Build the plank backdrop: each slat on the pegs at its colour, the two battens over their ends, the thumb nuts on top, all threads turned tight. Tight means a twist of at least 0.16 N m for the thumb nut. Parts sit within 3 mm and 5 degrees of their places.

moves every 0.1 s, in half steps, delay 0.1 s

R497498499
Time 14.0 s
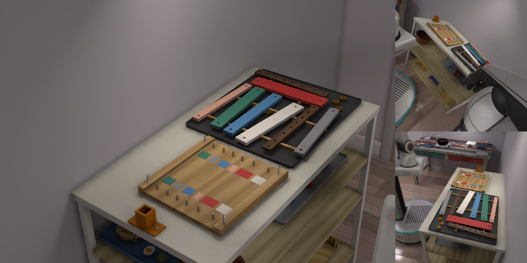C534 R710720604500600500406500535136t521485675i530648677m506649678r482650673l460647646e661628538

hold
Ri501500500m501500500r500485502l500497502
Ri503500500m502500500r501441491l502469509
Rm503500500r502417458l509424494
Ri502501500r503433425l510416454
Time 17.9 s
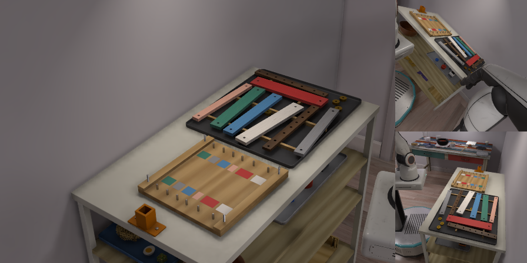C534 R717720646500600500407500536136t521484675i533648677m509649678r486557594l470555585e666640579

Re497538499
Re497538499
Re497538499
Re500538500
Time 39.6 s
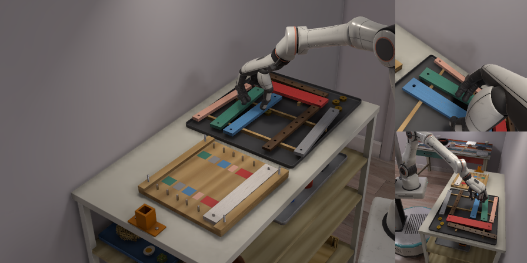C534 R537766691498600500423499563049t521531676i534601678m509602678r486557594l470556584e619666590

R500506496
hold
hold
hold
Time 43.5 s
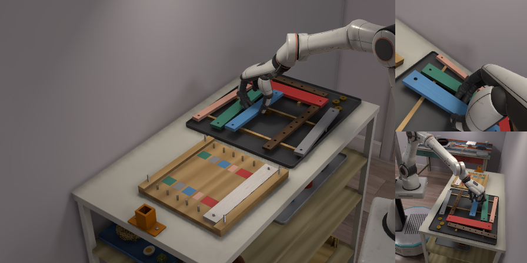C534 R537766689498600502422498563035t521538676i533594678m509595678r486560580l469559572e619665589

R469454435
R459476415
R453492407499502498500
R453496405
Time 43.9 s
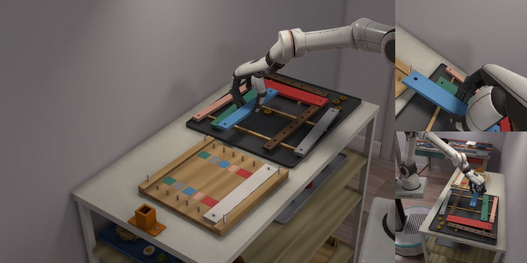C534 R530760675498600502422498563035t521538676i533594678m509595678r486560580l469559572e621662581

R452498403
R452498403
R452498403
R452498403
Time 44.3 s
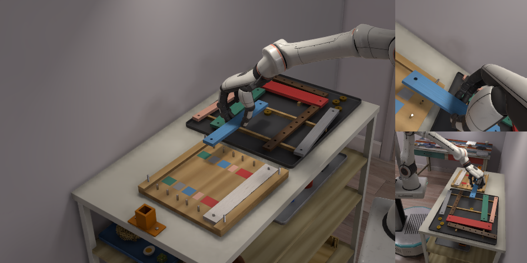C534 R519760653499600502423498563035t521538676i533594678m509595678r486560580l469559572e623660573

R452498403
R453498405498502501500
R452500403
R453498405
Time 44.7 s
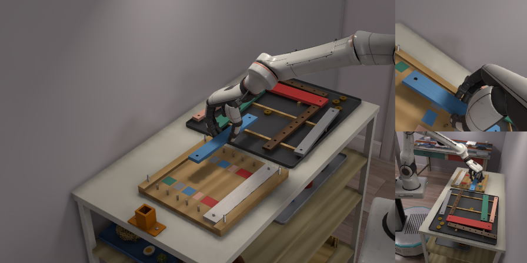C534 R508760632499600502423498564035t521538676i533594678m509595678r486560580l469559572e623659567

R456500412
R460500423
R471504439498500501500
R479506453
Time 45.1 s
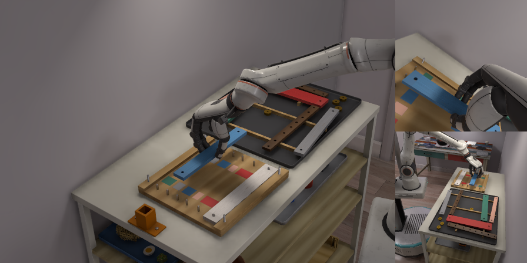C534 R498760613499600502423498564035t521538676i533594678m509595678r486560580l469559572e621660565

R484514466
R487522473
R494528485
R500526496
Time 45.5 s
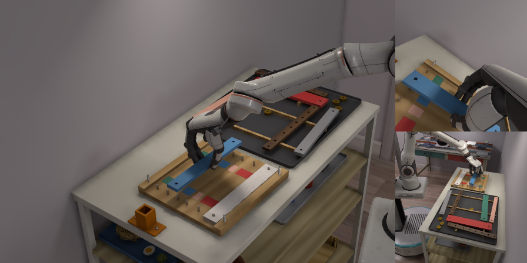C534 R494764606499600502423498564035t521538676i533594678m509595678r486560580l469559572e618660564

R503516501
R503504501
R503498501
hold
hold
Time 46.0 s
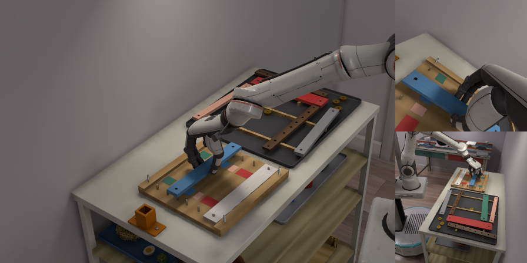C534 R494768606499600502423498564035t521538676i533594678m509595678r486560580l469559572e616661564

hold
hold
hold
R503498501
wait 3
R504502498t502515497i500494499r499501499
R504506498502500499500
R504508498
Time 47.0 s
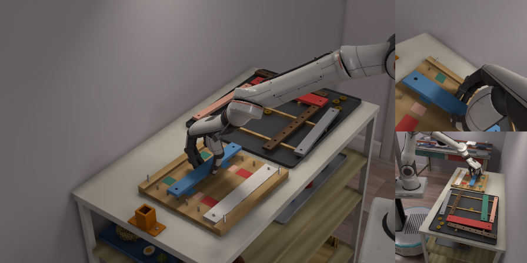C534 R495768606499600502423498564035t522538676i534595678m509595678r486561579l469560572e616661564

R502510499
R502510499
R502510499
R503512501
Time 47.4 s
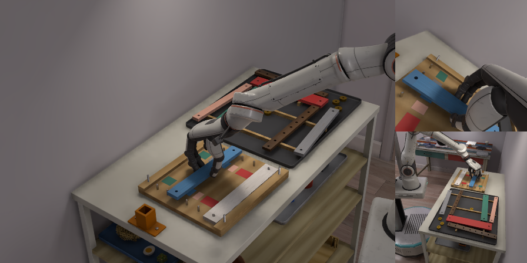C534 R495771606499600502423498564035t522538677i534595678m509595678r485561579l469560572e615661564

R503512501
R502512499
R502514499
hold
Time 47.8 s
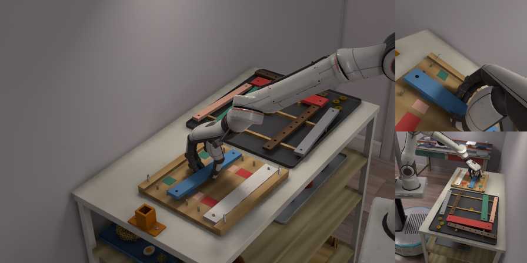C534 R495773606499600502423498564035t522538677i534595678m509595678r485561579l469560572e614661565

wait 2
Rt500507498i499496499m500496498
Rt500499500i500499500m500499500
Ri500501500m500501500
Rt500499500i500502500m500502500
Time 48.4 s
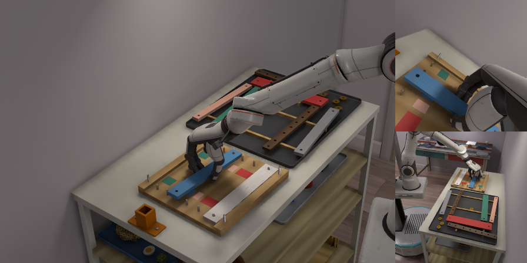C534 R495774606499600502423498564036t522537676i534595678m509595678r485561579l469560572e614662565

Rt500499500i500503500m500502500
Rt500497500i500503500m500503500
Rt500494500i500504500m500504500r500500504l501498505
Rt500494500r500498505l500498504
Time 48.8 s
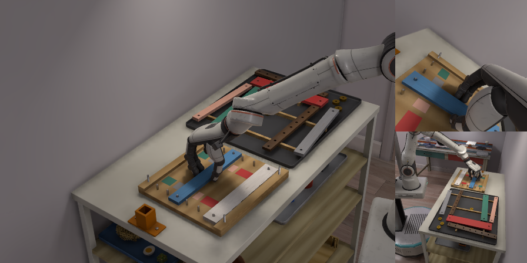C534 R495774605499600502423498564041t522536676i534598678m509598678r485561579l469560572e613662565

Rt500494500r500497510l501497508
Rl500499505
Rr500500505l500500504
Rr500500503l501500502
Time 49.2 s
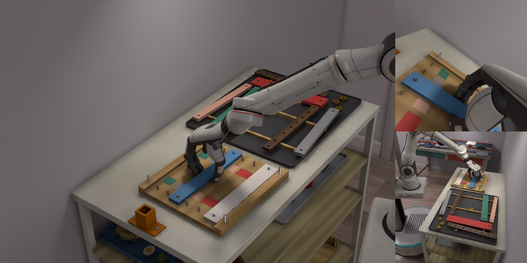C534 R495774606499600502423498564049t522531676i534601678m509601678r486558589l469556580e613662565

Rt500499501r500500503l501500502
Rl501500502
Rt499499501r500499502l500500502
R503488501t499496501i500503500m500503500
R503468501t499496500l501499501
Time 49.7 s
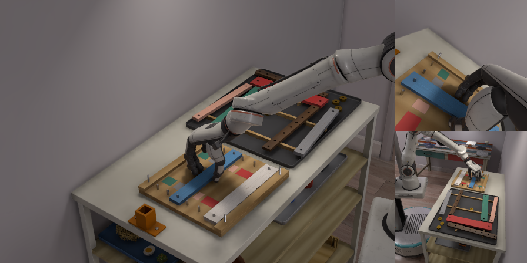C534 R495774605499600502423498564050t521530677i534601678m509601678r486557594l469556584e613662565

R504448509t500499500
R511436526t500502499
R518444549
R524462574499498498500
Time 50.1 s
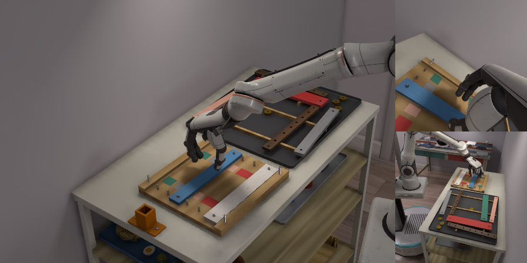C534 R496763610499600503423497564054t521529677i534604678m509604678r486557594l470555584e618660564

R528484590497496499500
R532492599
R533498601500498500500
R533498601499498498500
